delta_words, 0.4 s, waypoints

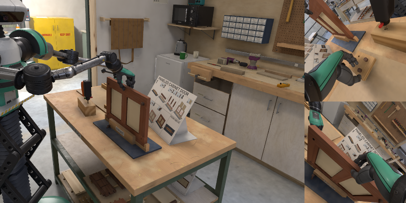R -118 420 1229, 6 100 6, 66 -9 74, 12, tips 20 43 120, 23 72 125, 3 68 123, -10 40 66, -21 39 60. L -223 622 1614, -1 100 0, -13 0 99, 34, tips 15 -22 124, 24 -71 126, 6 -71 125, -10 -40 66, -21 -39 60. Base. Camera 700, 2 37 93, 100 -6 0

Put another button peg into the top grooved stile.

R right 0 tipaway 0 close 12t502529482i499479493m501483493r500500500l499500499 L right 1 down 24 near 2 tipaway 1 tipright 1t500500500i500500500m500500500r500500500l500500499 B500500500
